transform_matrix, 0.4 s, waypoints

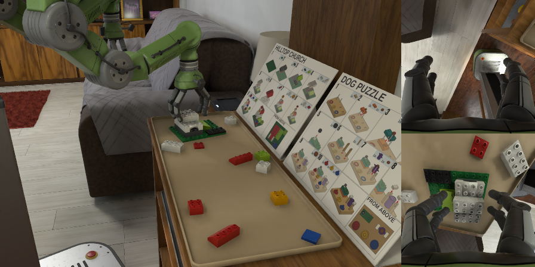R 477 -82 81, 1 -1 -100, -100 6 -1, 75, tips 19 -45 146, 18 46 146, -18 48 147, -18 -48 147. L 393 321 190, 0 0 -100, 0 -100 0, 126, tips 18 74 147, 18 -74 147, -18 -74 147, -18 74 147. Base. Camera -147 -1058 523, 52 75 -41, 83 -56 0
right matrix: -0.056 -0.998 0.014 0.477 -0.998 0.055 -0.005 -0.082 0.005 -0.014 -1.000 0.081; gripper: 0.075; thumb: 0.019 -0.045 0.146; index: 0.018 0.046 0.146; middle: -0.018 0.048 0.147; ring: -0.018 -0.048 0.147
left matrix: 1.000 -0.001 -0.001 0.393 -0.001 -1.000 0.001 0.321 -0.001 -0.001 -1.000 0.190; gripper: 0.126; thumb: 0.018 0.074 0.147; index: 0.018 -0.074 0.147; middle: -0.018 -0.074 0.147; ring: -0.018 0.074 0.147
base: 0.000 0.000 0.000

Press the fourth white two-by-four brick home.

right matrix: 0.523 -0.851 0.045 0.493 -0.853 -0.522 0.026 -0.051 0.002 -0.052 -0.999 0.105; thumb: 0.019 -0.046 0.146
left matrix: 1.000 -0.001 0.000 0.393 -0.001 -1.000 0.001 0.321 0.000 -0.001 -1.000 0.189
